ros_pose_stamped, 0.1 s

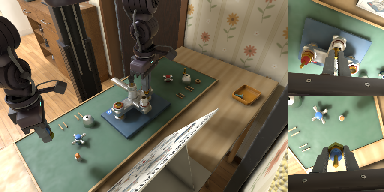R 494 -325 159, 0 0 -100, 97 -23 0, 29. L 525 19 169, 0 0 -100, 37 -93 0, 6. Base. Camera 934 -297 580, -60 45 -66, 62 78 -4
right_pose: {position: {x: 0.4940, y: -0.3255, z: 0.1589}, orientation: {x: -0.785, y: -0.619, z: 0.000, w: 0.002}}
right_gripper: {position: 0.0294}
left_pose: {position: {x: 0.5250, y: 0.0188, z: 0.1692}, orientation: {x: -0.982, y: -0.186, z: -0.001, w: 0.000}}
left_gripper: {position: 0.0064}
base: {forward: 0.0000, left: 0.0000, turn_left: 0.000}

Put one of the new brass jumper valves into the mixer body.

right_pose: {position: {x: 0.4941, y: -0.3251, z: 0.1593}, orientation: {x: -0.785, y: -0.619, z: 0.000, w: 0.002}}
right_gripper: {position: 0.0014}
left_pose: {position: {x: 0.4993, y: -0.0239, z: 0.1685}, orientation: {x: -0.983, y: -0.186, z: 0.000, w: -0.001}}
left_gripper: {position: 0.0003}
base: {forward: 0.0000, left: 0.0001, turn_left: 0.000}
